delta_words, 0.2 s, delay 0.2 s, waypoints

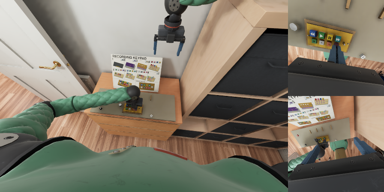R 118 344 495, 0 100 0, 100 0 -10, 110. L -65 739 370, 0 100 0, 99 0 -12, 3. Camera 804, 0 84 54, 100 0 0

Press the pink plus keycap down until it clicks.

R right 0 tipaway 0 L down 9 tipaway 0 open 3
